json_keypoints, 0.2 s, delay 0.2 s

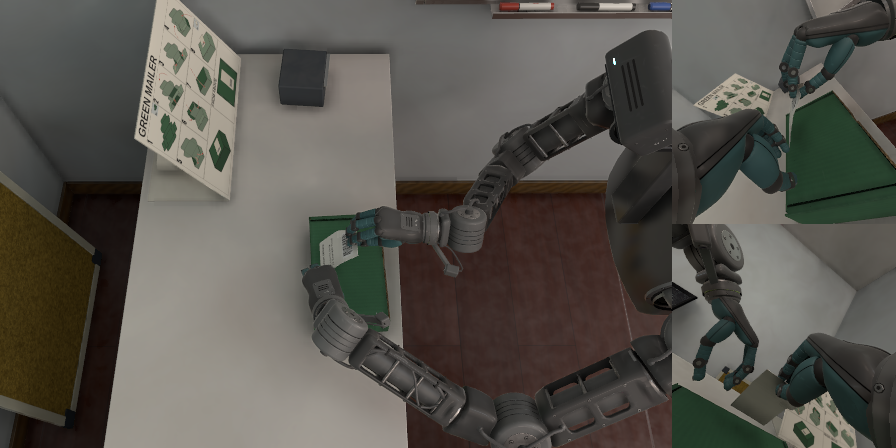R 583 -6 955, 82 -1 -57, 57 0 82, 0, tips 15 41 123, 21 52 125, 4 53 124, -12 47 121. L 636 85 904, 4 -16 -99, -29 94 -16, 32, tips 15 -23 124, 21 -70 125, 4 -70 125, -13 -71 122. Base. Camera 615 545 2147, 0 -44 -90, -100 0 0
{"right": {"points": [484.7, -4.9, 1023.4, 577.2, -6.4, 946.3, 588.7, -6.3, 962.7], "thumb": [15.1, 41.2, 123.0], "index": [20.7, 51.9, 124.9], "middle": [4.4, 52.8, 124.4], "ring": [-12.0, 47.4, 121.1]}, "left": {"points": [631.0, 103.6, 1022.4, 628.8, 109.0, 899.8, 644.0, 60.2, 908.3], "thumb": [14.9, -23.2, 124.2], "index": [21.0, -69.9, 125.2], "middle": [4.0, -70.0, 124.8], "ring": [-12.7, -71.0, 121.8]}, "base": [0.0, 0.0, 0.000]}

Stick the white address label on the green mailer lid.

{"right": {"points": [484.2, -5.7, 1018.5, 576.8, -7.1, 941.5, 588.2, -7.1, 957.8], "thumb": [15.1, 50.1, 119.9], "index": [20.2, 45.1, 122.2], "middle": [3.8, 49.4, 123.4], "ring": [-12.0, 47.3, 121.1]}, "left": {"points": [631.7, 100.2, 1023.2, 629.4, 105.8, 900.6, 644.8, 56.5, 909.2], "thumb": [15.1, -22.8, 123.9], "index": [21.0, -70.4, 125.0], "middle": [4.1, -70.3, 124.5], "ring": [-12.8, -70.5, 121.8]}}
